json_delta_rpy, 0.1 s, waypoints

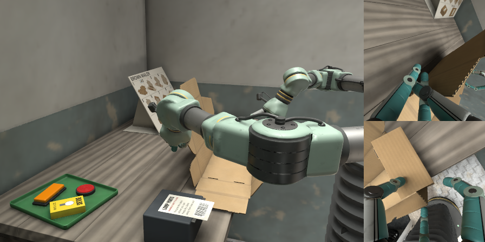R 492 -198 908, 45 16 -88, -70 -55 -45, 89, tips 0 -52 147, 45 26 146, -46 27 147. L 673 143 964, 37 -70 -61, 9 -63 77, 28, tips 0 -33 130, 11 -11 155, -15 -8 155. Base. Camera 277 908 1286, 42 -86 -29, -90 -44 0

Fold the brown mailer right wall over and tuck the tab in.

{"right": {"position": {"x": 5.6, "y": 4.6, "z": 1.6}, "rotation": {"roll": -0.2, "pitch": 0.1, "yaw": 0.1}, "grip": 0.56, "thumb": {"thumb_x": 0.0, "thumb_y": 5.8, "thumb_z": 0.0}, "index": {"index_x": -12.5, "index_y": -7.1, "index_z": 0.0}, "middle": {"middle_x": -0.9, "middle_y": 1.0, "middle_z": 0.0}}, "left": {"position": {"x": -6.6, "y": -0.4, "z": 0.8}, "rotation": {"roll": -0.1, "pitch": 0.2, "yaw": -0.1}, "thumb": {"thumb_x": 0.0, "thumb_y": -0.2, "thumb_z": 0.2}, "index": {"index_x": 3.0, "index_y": -1.5, "index_z": 0.4}, "middle": {"middle_x": -0.6, "middle_y": 0.5, "middle_z": 0.2}}, "base": {"forward": 0.3, "left": -0.1, "turn_left": 0.0}}
